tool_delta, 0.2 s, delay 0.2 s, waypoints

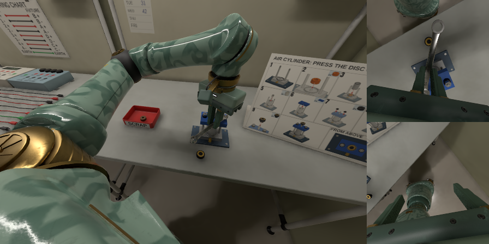R 398 131 23, 0 100 0, 75 0 -67, 110. L 93 264 273, 1 100 -1, -65 1 76, 13. Base. Head 42 44. Camera 394, 0 69 72, 100 0 0

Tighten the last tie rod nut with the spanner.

R500498499500500500500 L499497500499500489487 B500500500
